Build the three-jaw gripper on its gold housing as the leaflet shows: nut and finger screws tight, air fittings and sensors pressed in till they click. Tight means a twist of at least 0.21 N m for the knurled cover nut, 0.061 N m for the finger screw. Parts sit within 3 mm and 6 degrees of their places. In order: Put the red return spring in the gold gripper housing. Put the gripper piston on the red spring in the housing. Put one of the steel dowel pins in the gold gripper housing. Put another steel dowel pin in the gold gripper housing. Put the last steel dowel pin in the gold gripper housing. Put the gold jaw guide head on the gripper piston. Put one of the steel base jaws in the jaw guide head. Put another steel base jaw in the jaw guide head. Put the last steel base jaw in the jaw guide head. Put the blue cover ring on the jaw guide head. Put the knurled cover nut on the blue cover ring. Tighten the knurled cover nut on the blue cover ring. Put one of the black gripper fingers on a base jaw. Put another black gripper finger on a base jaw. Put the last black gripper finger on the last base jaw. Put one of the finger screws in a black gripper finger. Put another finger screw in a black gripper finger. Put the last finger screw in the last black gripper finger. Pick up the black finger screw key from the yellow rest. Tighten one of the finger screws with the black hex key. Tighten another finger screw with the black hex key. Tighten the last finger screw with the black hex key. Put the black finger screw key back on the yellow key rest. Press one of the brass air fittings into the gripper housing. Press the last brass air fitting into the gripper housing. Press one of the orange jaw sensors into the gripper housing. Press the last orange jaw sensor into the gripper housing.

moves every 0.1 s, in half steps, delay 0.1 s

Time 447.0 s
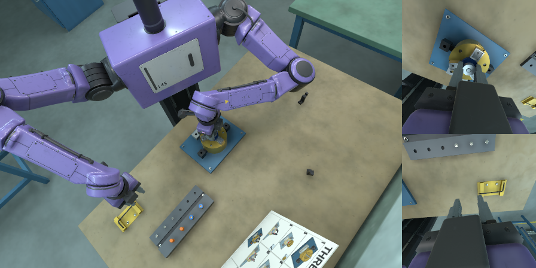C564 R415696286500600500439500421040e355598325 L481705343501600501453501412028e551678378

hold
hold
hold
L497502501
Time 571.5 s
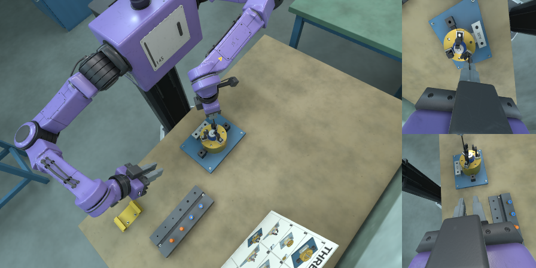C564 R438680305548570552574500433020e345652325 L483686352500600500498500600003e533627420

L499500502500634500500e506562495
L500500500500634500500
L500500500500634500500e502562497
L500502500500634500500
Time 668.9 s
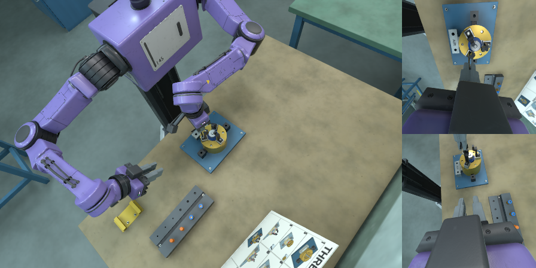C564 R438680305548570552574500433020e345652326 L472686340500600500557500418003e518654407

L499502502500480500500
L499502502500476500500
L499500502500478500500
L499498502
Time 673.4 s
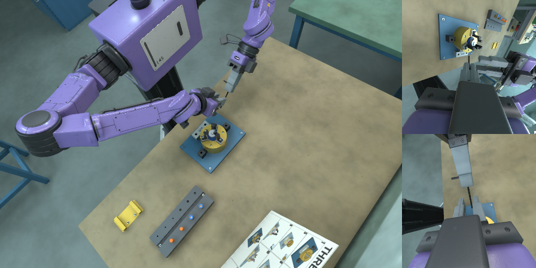C564 R493678365547571552574500433020e393612308 L499676371452570447453429448003e540601474

hold
R499500502
hold
hold
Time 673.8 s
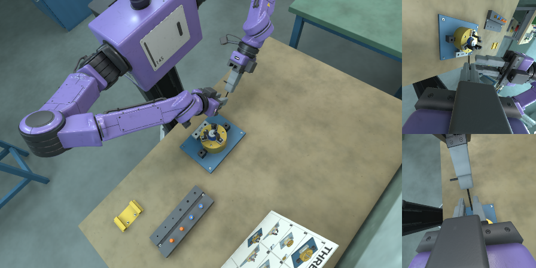C564 R493679365548571552574500433020e393612308 L499676371453570447452429448003e540601474

hold
R507508505
R512514511
R516518516 L500500500
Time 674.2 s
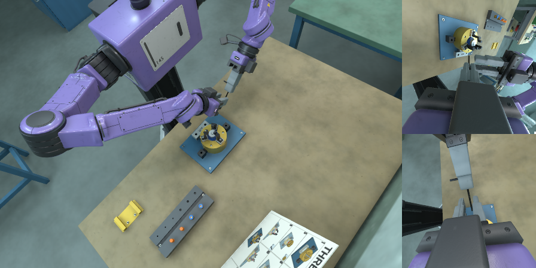C564 R494680365548571552574500433020e393612308 L499676371453570447452429448003e540601474

R514518515499502502500
R510512510
hold
hold
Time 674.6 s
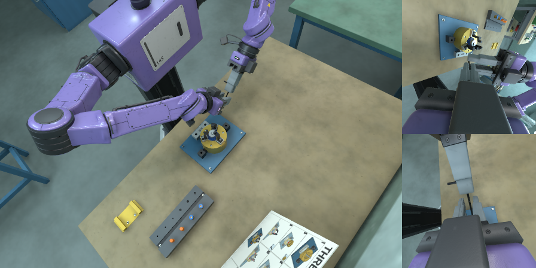C564 R496682368547571552574500432020e398611309 L499676371453570447452429448003e540601474

hold
R500500500500500500480
hold
L500500500
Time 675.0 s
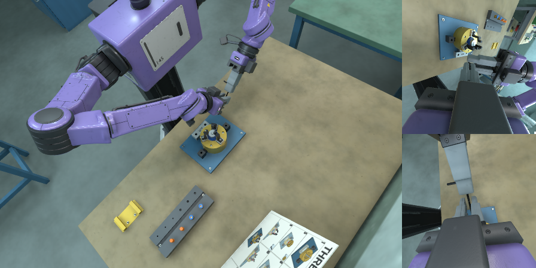C564 R496682368548571552574500432004e399610309 L499676371452570447452429448003e540601474

hold
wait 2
L500500500500498500517
L500500500
hold
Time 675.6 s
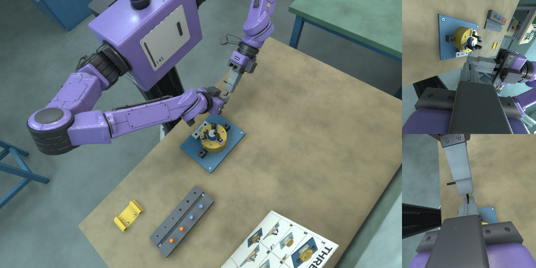C564 R496682368548571552574500432003e399610309 L499676371453570447452429448020e540600474

hold
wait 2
L505492506
L513482514
L520470524
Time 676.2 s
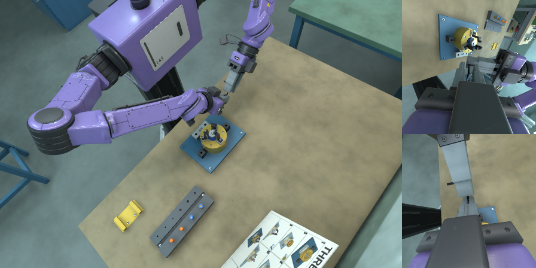C564 R496683368548571552574500432003e399610309 L499675371453570447453429448020e540600475

R497498501 L524464529
R495488497499500502500 L521466526
R492476490495502504500e488490506 L518476522501502498500
R490456472493510507500 L521498526506506495500
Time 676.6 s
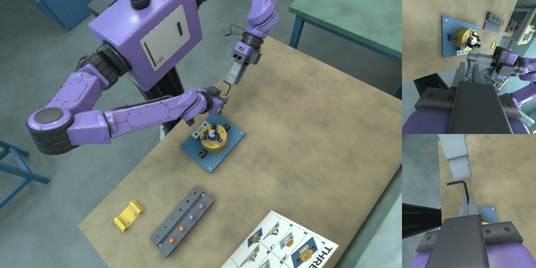C564 R496681367547572551574500432003e397610309 L503669376453570447453429448020e538601483

R488448450490522510500 L525518537512508489500
R481468411489544512500 L535534558519514484500
R472502376489566516500 L547544576523520477500
R454530352490580518500 L565550596525528471500e488502531
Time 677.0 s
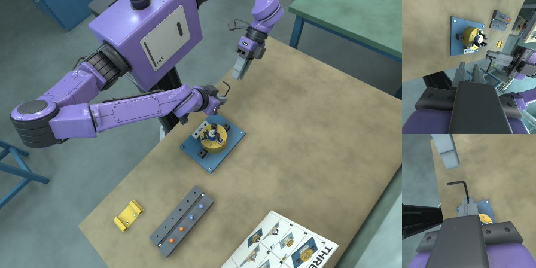C564 R494675359549576542564500424003e391604312 L507672382455576453446435446020e537600486

R440542344491584520500 L581554607528532466500e489504536
R422546346492586522500 L597554616528536463500
R408546351495586525500 L611552618527538460500
R392546360498588528500e509424579 L618550611526538459500e490504529
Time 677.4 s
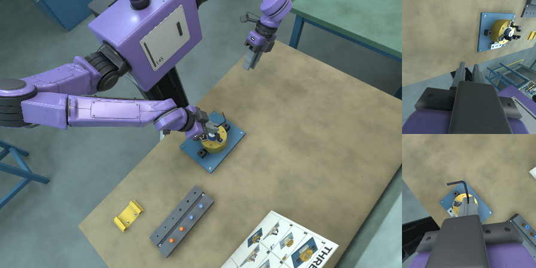C564 R482682330553584508514501401003e381590325 L523682402465591476424458451020e535602495

R381546369501586527500e527430574 L615550597524534458500e491504520
R370546381503586527500e553432578 L604550574520524460500e495500507
R365544392506586526500e564444566 L589548554519516462500e500492493
R362540407510588524500 L570540536516508467500
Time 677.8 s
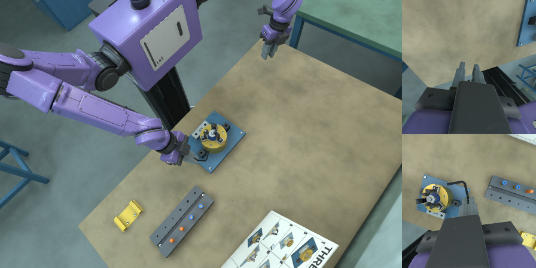C564 R461690307537592486462501407003e387579337 L542691419485599493409484463020e534603497

R362538422514588522500 L552530524511504474500
R363536437516586519500 L531516512507502483500
R368536448517586517500
R376532458519586515500
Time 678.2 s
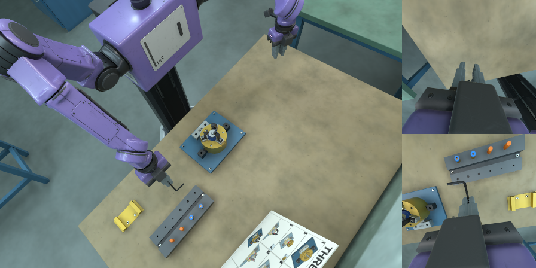C564 R437697294516597481420501439003e392577339 L551696423499600500406499465020e534601495

R385532467519586511500
R397530470519586508500
R404530473518586505500
R413528474518586503500e491524467
